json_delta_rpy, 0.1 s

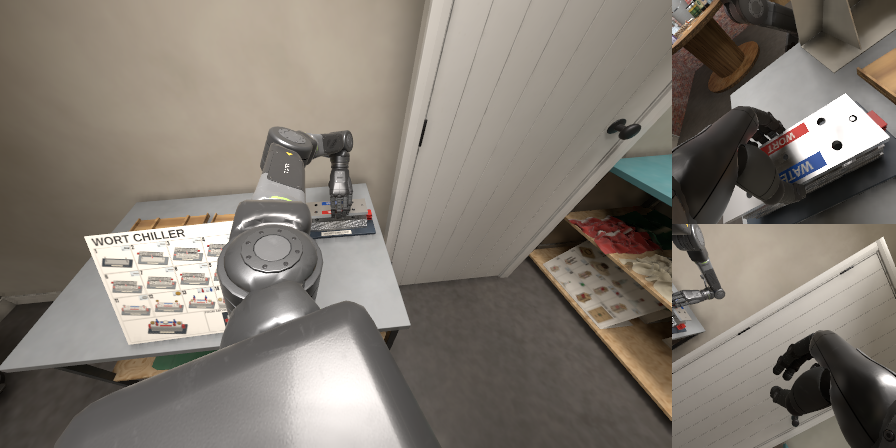R 480 -29 507, 38 55 -74, -9 82 56, 14, tips 15 32 124, 24 61 126, 6 61 125, -10 40 66, -21 39 60. L 256 649 94, -9 4 -100, 33 94 1, 69, tips 15 -5 125, 20 -89 126, 4 -89 125, -13 -89 122, -27 -87 109. Base. Head 67 44. Camera 43 78 625, 25 66 -71, 92 -39 -4

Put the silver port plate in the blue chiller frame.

{"left": {"position": {"x": 0.4, "y": 0.7, "z": -6.1}, "grip": 0.56}}
